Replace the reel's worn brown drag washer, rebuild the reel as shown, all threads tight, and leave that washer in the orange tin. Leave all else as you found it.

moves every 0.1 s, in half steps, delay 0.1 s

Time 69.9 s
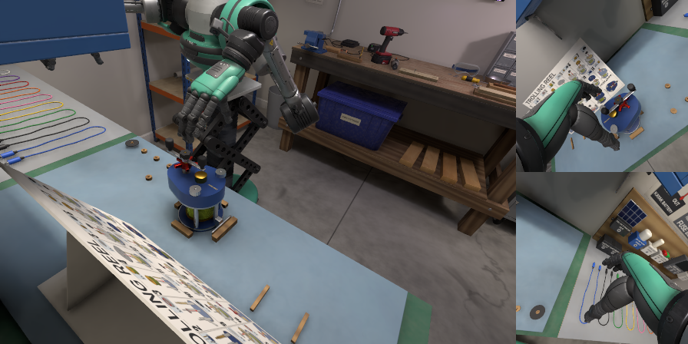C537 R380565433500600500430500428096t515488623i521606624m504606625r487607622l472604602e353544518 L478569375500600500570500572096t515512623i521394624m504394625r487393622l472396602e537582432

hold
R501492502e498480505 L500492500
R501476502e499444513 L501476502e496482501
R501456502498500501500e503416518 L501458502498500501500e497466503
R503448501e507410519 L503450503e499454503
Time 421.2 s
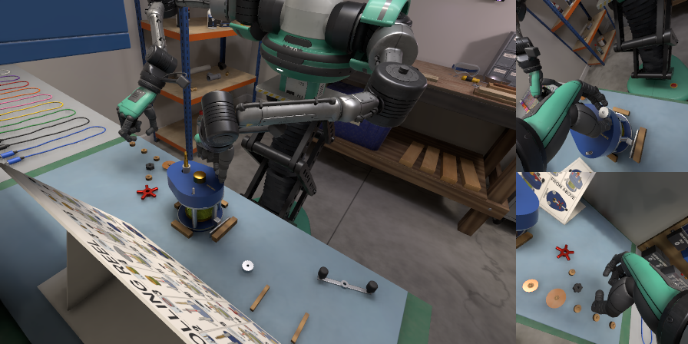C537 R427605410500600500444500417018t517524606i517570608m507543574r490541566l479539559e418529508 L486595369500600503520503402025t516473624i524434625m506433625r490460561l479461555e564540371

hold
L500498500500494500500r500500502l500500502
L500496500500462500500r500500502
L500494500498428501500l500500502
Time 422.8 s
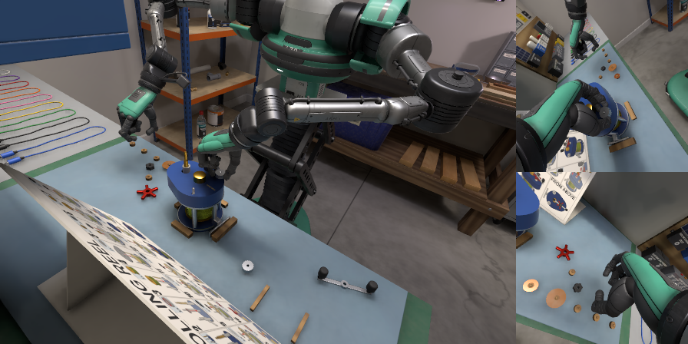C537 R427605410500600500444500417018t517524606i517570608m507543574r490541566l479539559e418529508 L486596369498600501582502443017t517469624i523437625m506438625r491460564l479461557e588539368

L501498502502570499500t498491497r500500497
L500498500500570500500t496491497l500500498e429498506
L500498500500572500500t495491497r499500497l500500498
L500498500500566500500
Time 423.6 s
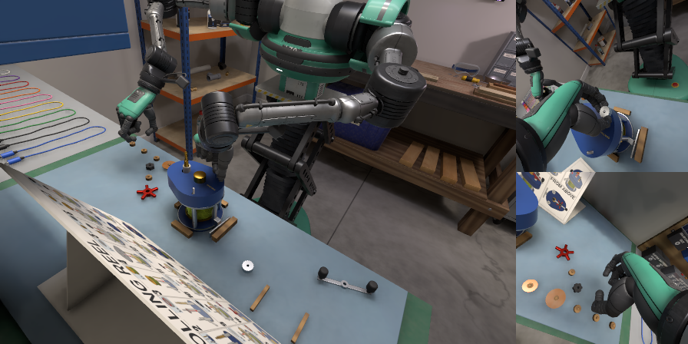C537 R427605410500600500444500417018t517524606i517570608m507543574r490541566l479539559e418529508 L486595369499600503519503402015t517468623i524436625m505440624r490459557l478459552e564541371

Lt496492498m501502499l500499499
L501498502500500500500
Lt495492498r499499499
hold
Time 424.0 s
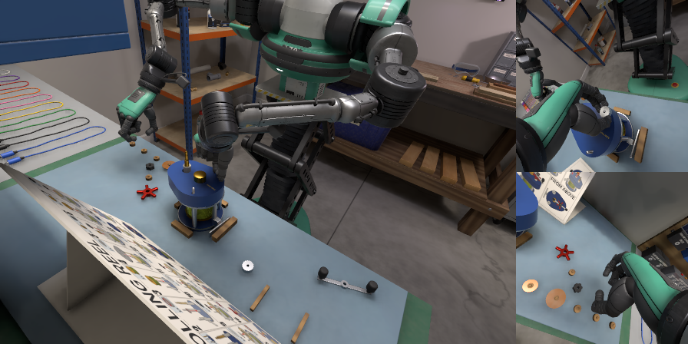C537 R427605410500600500444500417018t517524606i517570608m507543574r490541566l479539559e418529508 L486595369499600503519503402015t517468624i524436625m506440624r490458557l478458551e564541371

hold
Lt497495498i499503499m500501499
Lt500499500i500501500m500501500
Lt500501500i500499500m500499500
Lt500501500i500498500m500498500
L502500499t500502500i500498500m500497500
Li500498500
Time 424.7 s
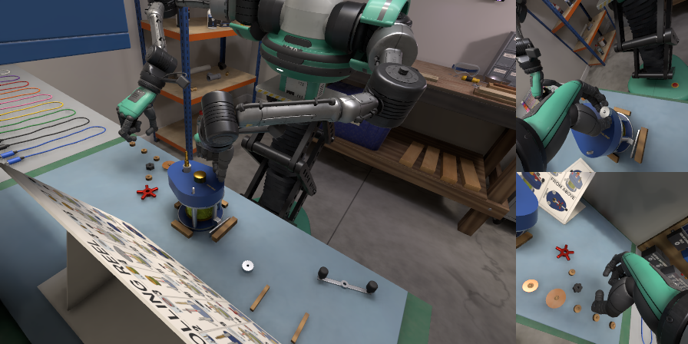C537 R427605410500600500444500417018t517524606i517570608m507543574r490541566l479539559e418529508 L486595369499600503519503402019t517471624i524435625m506438625r490458556l478458551e564541371

Li500499500m500498500
hold
Li500501500
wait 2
L500486500
L500474500499500498500
L500472500
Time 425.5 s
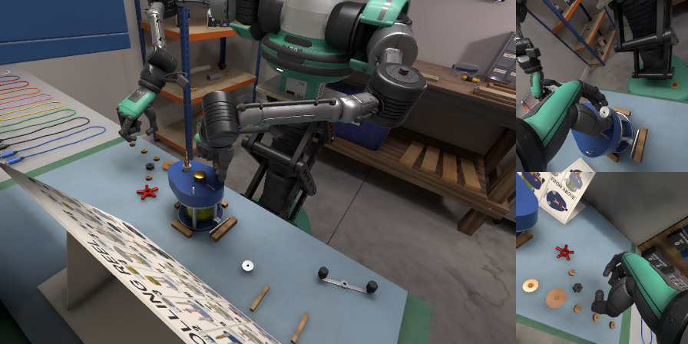C537 R427605410500600500444500417018t517524606i517570608m507543574r490541566l479539559e418529508 L486595369499600503519503402022t517472624i524434625m506436625r490458556l478458551e564540371

L501478502t499501500i500499500m500498500r500501504l501502503
L502486499t499502500m501497500l500501503
L500494500t498502500i500499500r500501507l501502505
Li500499500l500501503
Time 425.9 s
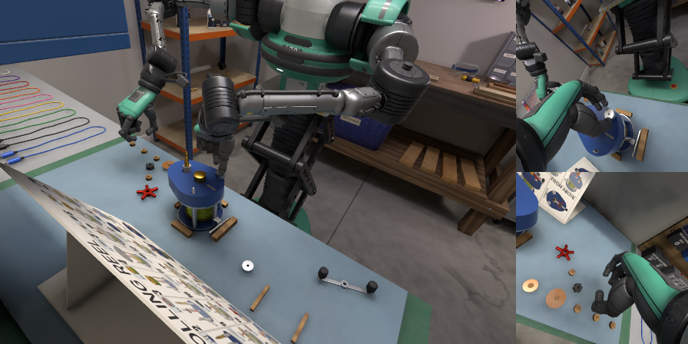C537 R427605410500600500444500417018t517524606i517570608m507543574r490541566l479539559e418529508 L486590369500600503519503402023t517472624i524434625m506435625r490459558l478459553e565539371

hold
L503500497500496500500t500503500i500497500m500497500r500500502l500500502
L510500481500480500500r500500502
L519500462500460500500
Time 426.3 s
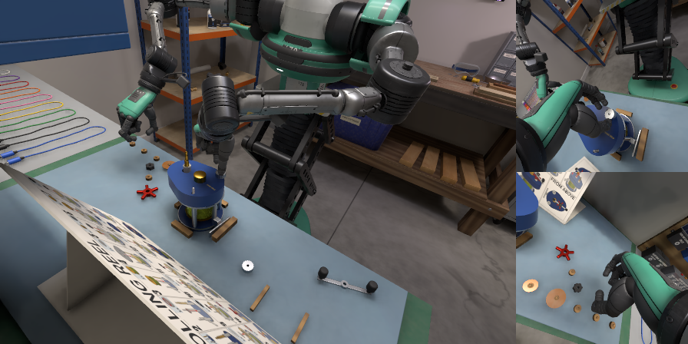C537 R427605410500600500444500417018t517524606i517570608m507543574r490541566l479539559e418529508 L486590369500600503520503402027t515474624i524432625m506432625r490459564l478460557e565539370

L533500442500440500500l501500501e577498487
L542500426498422501500l501500501e594494488
L545500418498414501500e599494495
L543502418501412502500l500500501e596494503
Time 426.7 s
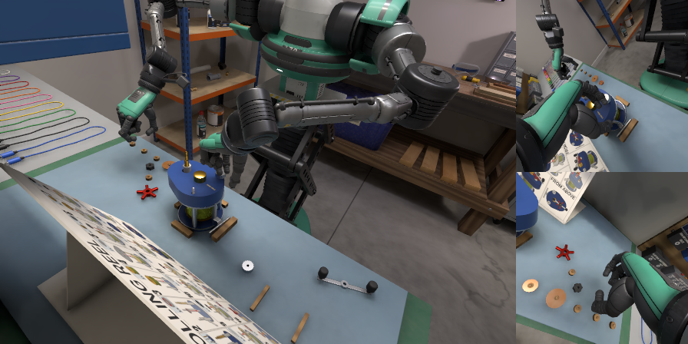C537 R427605410500600500444500417018t517524606i517570608m507543574r490541566l479539559e418529508 L492590357499600502559502419031t515476624i524430625m506430625r490459565l479460559e579538368

L541510424501410502500e587494507
L537520430500410500500
L531536443498410501500
L525550454498410501500
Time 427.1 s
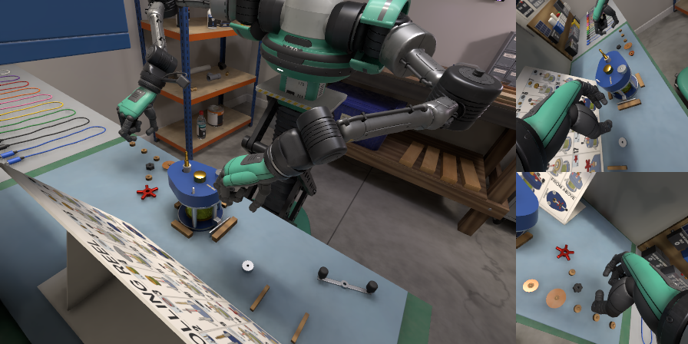C537 R427605410500600500444500417018t517524606i517570608m507543574r490541566l479539559e418529508 L501592340498600501596503473031t515476624i524430625m506430625r490459566l478460559e597537369

L519564467497414499500
L514574475497418499500
L508578482498420501500e500532506
L505578485498422501500
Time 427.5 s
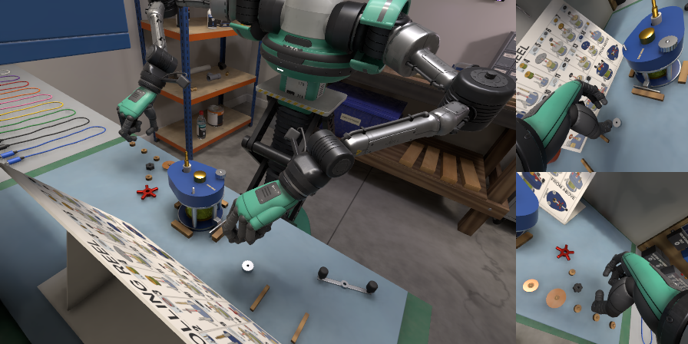C537 R427605410500600500444500417018t517524606i517570608m507543574r490541566l479539559e418529508 L506605332498600499593502536031t515476624i524430625m506430625r490459566l478460559e605538371

L504568490498434501500
L503550490496452500500
L502530495497472499500
hold
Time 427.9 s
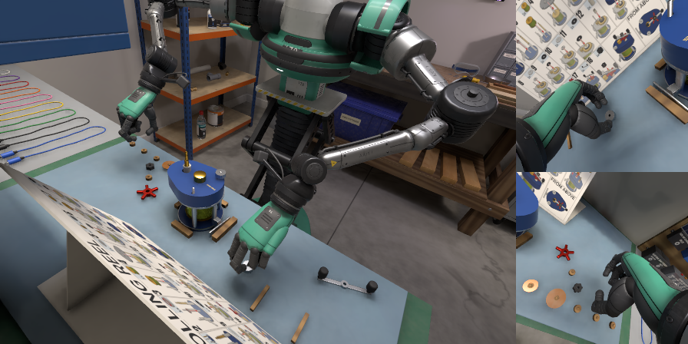C537 R427605410500600500444500417018t517524606i517570608m507543574r490541566l479539559e418529508 L507619329498600498567503575031t515476624i524430625m506430625r490459566l478460559e602546373

hold
hold
L500510500
L500518500499500498500
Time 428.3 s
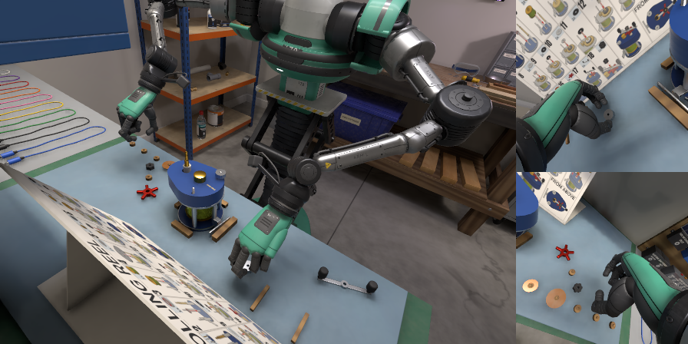C537 R427605410500600500444500417018t517524606i517570608m507543574r490541566l479539559e418529508 L507620329498600498563503578031t515476624i524430625m506430625r490459566l478460559e601547373

L500522500
L500518500t500498500i500502500m500502500
L501512502t500496500i500504500m500507500
Li500504500m500504500
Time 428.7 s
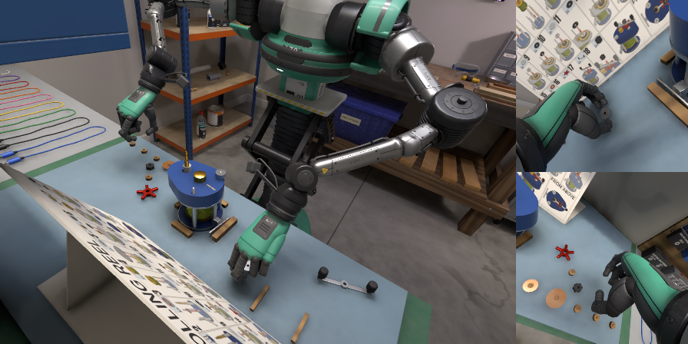C537 R427605410500600500444500417018t517524606i517570608m507543574r490541566l479539559e418529508 L507625329499600498563503578031t515476624i524431625m506430625r490459566l478460559e600549373

L500500500t500496500i500504500m500504500
Lt500496500i500504500m500504500
Lt500496500i500504500
Lt500496500i500503500
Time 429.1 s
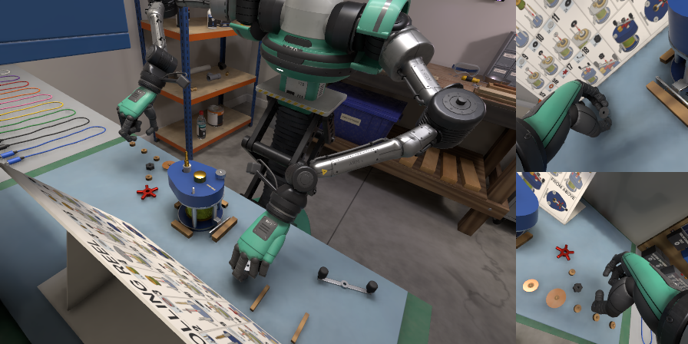C537 R427605410500600500444500417018t517524606i517570608m507543574r490541566l479539559e418529508 L507625329499600498563503578021t515472624i524436625m506437625r490459566l478460559e600549373

Lt500498500i499500500m499500500
Lt500494498i499502499m500502499r500500499l500500499
L500498500498498501500t501489496i499505498m500504498r500500497l501500497
L498480501498492501500t501488496i499506498m500505498
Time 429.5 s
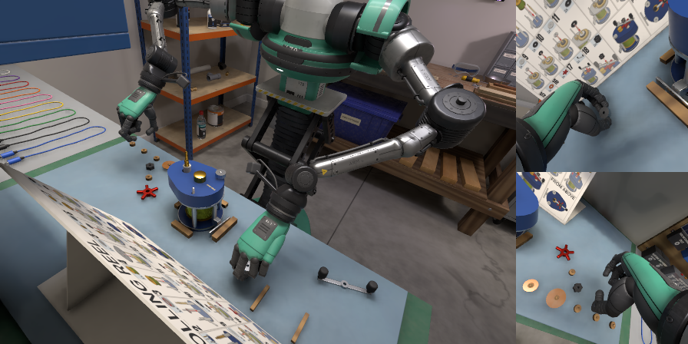C537 R427605410500600500444500417018t517524606i517570608m507543574r490541566l479539559e418529508 L507625329499600498563503578018t515471624i523437625m506438625r490459565l478460559e600549373

L495456504500486500500t501489497m500506498r500500497l501499497
L493432505500476500500i499506498r500500497e497478493
L490416508500470500500l500500498e494472490
L488406507499468498500r500500497l500500498
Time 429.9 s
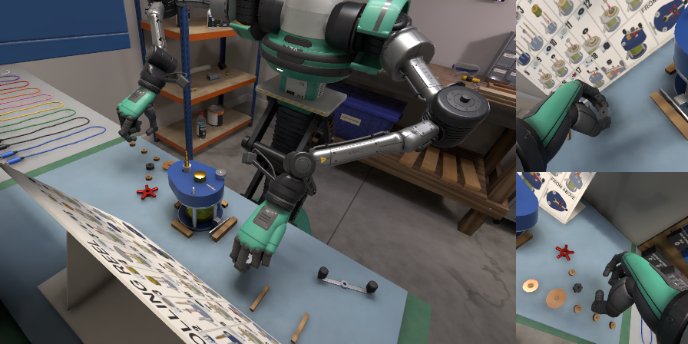C537 R427605410500600500444500417018t517524606i517570608m507543574r490541566l479539559e418529508 L506619329499600497557503582016t515469624i523437625m506439625r490459562l479460556e600547372

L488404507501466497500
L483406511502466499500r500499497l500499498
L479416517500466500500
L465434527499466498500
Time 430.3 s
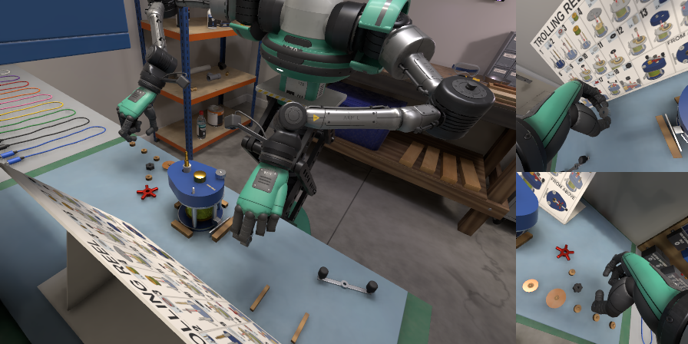C537 R427605410500600500444500417018t517524606i517570608m507543574r490541566l479539559e418529508 L503597331499600497532503595016t515470624i523438625m507439625r490459558l478459553e596542370

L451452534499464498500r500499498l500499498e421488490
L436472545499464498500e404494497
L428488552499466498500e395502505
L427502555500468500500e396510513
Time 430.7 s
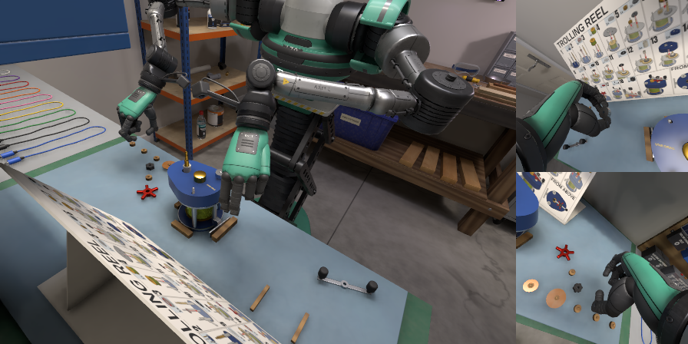C537 R427605410500600500444500417018t517524606i517570608m507543574r490541566l479539559e418529508 L494586338500600496506504600016t515470624i523438625m507439625r490458556l478458551e581540369

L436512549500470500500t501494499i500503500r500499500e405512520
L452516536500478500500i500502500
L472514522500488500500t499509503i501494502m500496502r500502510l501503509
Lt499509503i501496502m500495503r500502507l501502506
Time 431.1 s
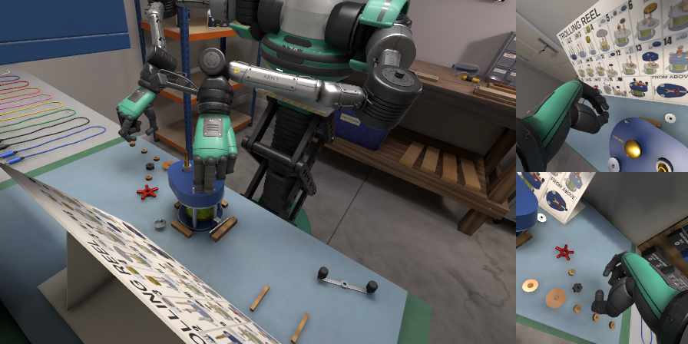C537 R427605410500600500444500417018t517524606i517570608m507543574r490541566l479539559e418529508 L480588348501600497485503599000t516459621i523443624m506444623r490457556l478458551e562542372

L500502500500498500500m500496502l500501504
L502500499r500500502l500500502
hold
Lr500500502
